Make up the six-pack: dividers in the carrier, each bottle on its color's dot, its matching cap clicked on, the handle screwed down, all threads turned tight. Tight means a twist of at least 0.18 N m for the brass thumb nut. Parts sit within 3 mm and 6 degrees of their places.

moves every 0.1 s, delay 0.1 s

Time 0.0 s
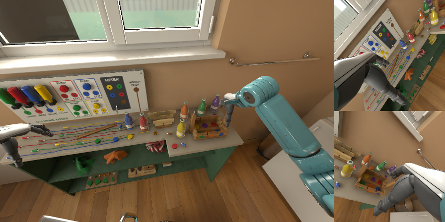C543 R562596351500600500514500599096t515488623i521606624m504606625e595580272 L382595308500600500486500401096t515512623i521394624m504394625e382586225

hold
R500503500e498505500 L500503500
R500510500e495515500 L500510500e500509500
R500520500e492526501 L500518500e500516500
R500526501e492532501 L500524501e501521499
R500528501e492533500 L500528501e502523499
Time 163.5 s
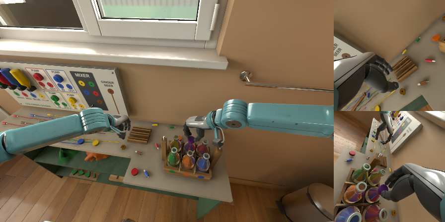C543 R524610330500600500424500565018t516529624i521562625m504563625e604541281 L447618342500600500486500401036t515478624i521428626m504428626e380564280

Rt500504500i500495500m500495500
Rt499504500i500495500m500495500
Rt499505500i500494500m500495500
Rt500505500i500494500m500494500
Rt500505500
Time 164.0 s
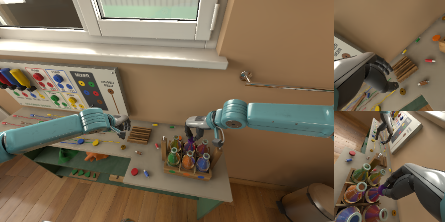C543 R524610330500600500424500565005t515535624i522555626m504555626e604541281 L447618342500600500486500401036t515478624i521428626m504428626e380564280

Rt500505500
R501501500t500505500
R501504500t501510496i499493497m500496498
R500506500t502518492i498487494m500493496
R500506500499500499500t503521490i498485493m501493496
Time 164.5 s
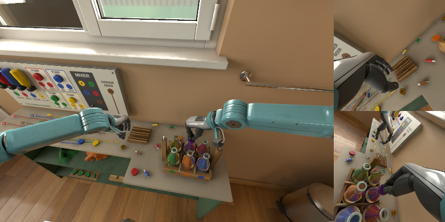C543 R525611330500600500424500565000t515542625i522551626m504550625e604542281 L447618342500600500486500401036t515478624i521428626m504428626e380564280

R500505500t503519492
R501506500t505530484i498479489m501491495
R501508500t507536478i497474485m500488493
R502509500
R502511499499500499500
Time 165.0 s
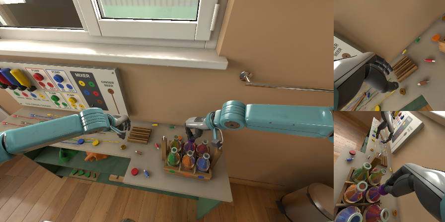C543 R524612330500600500424500565000t514545623i521549625m505548624e603542281 L447618342500600500486500401036t515478624i521428626m504428626e380564280

R503512498t507534479
R503514498
R503515498498501498500
R503517498
R504519497
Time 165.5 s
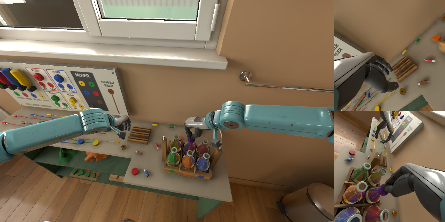C543 R524612331500600500424500566000t514545622i521547624m506548624e603543282 L447618342500600500486500401036t515478624i521428626m504428626e380564280

R504520497i497477486
R504520497497500498500
R504517497
R504512497498500499500
R503506498
R502501498500500500500e502497499
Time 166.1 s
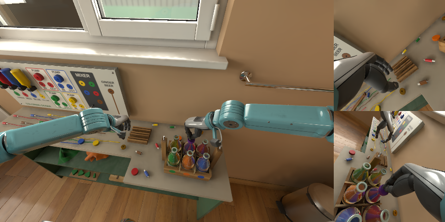C543 R524612331501600500424501566000t514545622i521547624m506548624e603543282 L447618342500600500486500401036t515478624i521428626m504428626e380564280

R502498498t506530482i497480488m499491494
R501496499t503510494i499499498m499504499
R500495500t501485501i500515500m498518501
Rt500475503i500519501m498522502
R500501500i500517500m499516501
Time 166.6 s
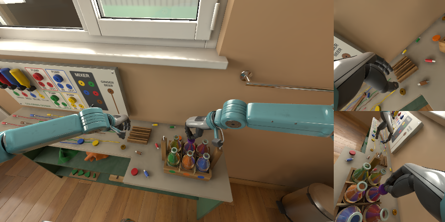C543 R524610330500600500424501566000t515545621i521554625m505554624e603541281 L447618342500600500486500401036t515478624i521428626m504428626e380564280

R500505500t500486501i500511500m499509500
R499508500t500495500
R499509500
R499508500
R499506500
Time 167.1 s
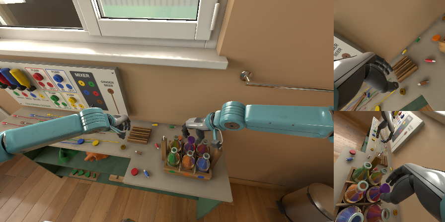C543 R524613330501600499424501566035t515521624i522572625m504572625e603542281 L447618342500600500486500401036t515478624i521428626m504428626e380564280

R499504500
hold
hold
hold
Rt500507500i500496500m500495500
hold
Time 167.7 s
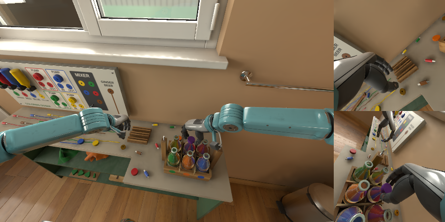C543 R524615330501600500425501566036t515521625i522572625m504572625e602543282 L447618342500600500486500401036t515478624i521428626m504428626e380564280

Rt500506500i500496500m500495500
Rt500500499i500496500m500498500
Rt500502499i499500500m500499500
hold
Ri500501500
R500498500
R500497500
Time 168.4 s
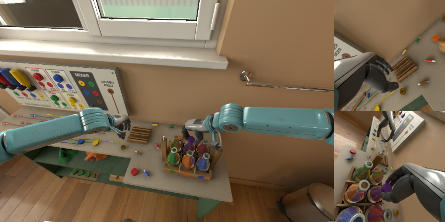C543 R524615330501600500424501566028t515525624i521569625m504568626e602543282 L447618342500600500486500401036t515478624i521428626m504428626e380564280

R500495500
hold
R500497500
hold
hold
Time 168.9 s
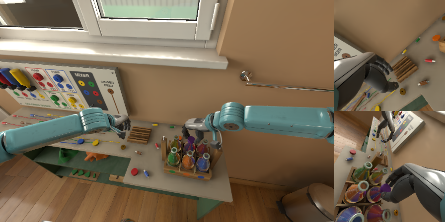C543 R524613330501600500424501566028t515525624i521569625m504569626e603543281 L447618342500600500486500401036t515478624i521428626m504428626e380564280

hold
hold
R499494492501499500500t500501500 L499505490
R499488482501498500500t500499500m500499500 L498510480
R499484470500497500500i500501500m500501500 L496515469
R499482463500497500500t500496500i500504500m500505500 L495518463500499500500
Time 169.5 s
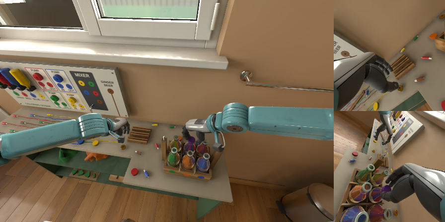C543 R524610325500600501423500564028t515526624i521569625m504568626e605542280 L447621336500600500486500401036t515478624i521428626m504428626e379564278

R499482461500497500500t500492500i500508500m500509500e514490488 L495520461
R499483463500497500500e512490489 L495519463
R499487470499497500500t500495500e510493491 L496515470
R500490478499498500500e505496494 L497511479
R500495489e503497497 L499506489
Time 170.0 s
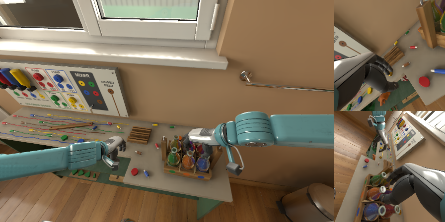C543 R523602307500600501420500560044t515518624i521577625m504577626e611538274 L444630319500600500486500401036t515478624i521428626m504428626e374564269

R500498496 L500502496
hold
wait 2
B500502500
B500506498
B499512496
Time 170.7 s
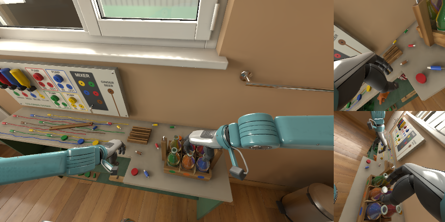C543 R523601305500600500420500560045t515517624i521577625m504577626e612537274 L444630317500600500486500401036t515478624i521428626m504428626e373565268

B499519495
B499526493
B499532491
B498537490
B498542489
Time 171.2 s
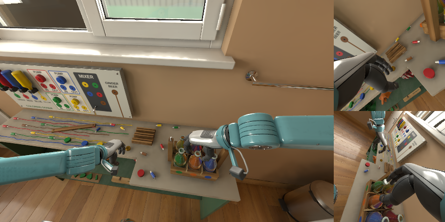C543 R523601305500600500420500560045t515517624i521577625m504577626e612537273 L444630317500600500486500401036t515478624i521428626m504428626e373565268

B498548487
B498553485
B498557484
B498560483
B498563482
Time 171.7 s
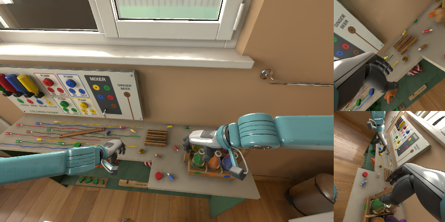C543 R523601305500600500420500560045t515517624i521577625m504577626e612537273 L444631317500600500486500401036t515478624i521428626m504428626e373565268

B498567481
B498569481
B498571481
B497572480
B497573479
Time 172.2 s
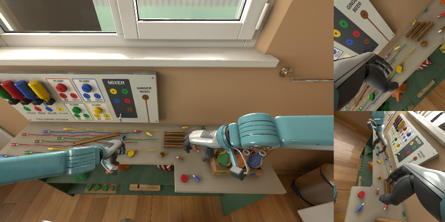C543 R523601305500600500420500560045t515517624i521577625m504577626e612537274 L444631317500600500486500401036t515478624i521428626m504428626e373565268

B498572480
B498572480
B498571480
B498569481
R500500500 B498566482
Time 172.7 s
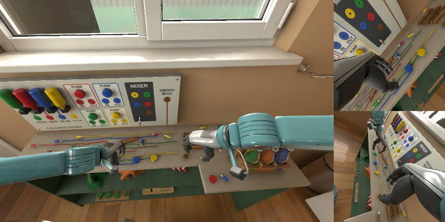C543 R523601305500600500420500560045t515517624i521577625m504577626e612537273 L444631317500600500486500401036t515478624i521428626m504428626e373564268

B498563482
B498560483
B497557484
B498553486
B498547487
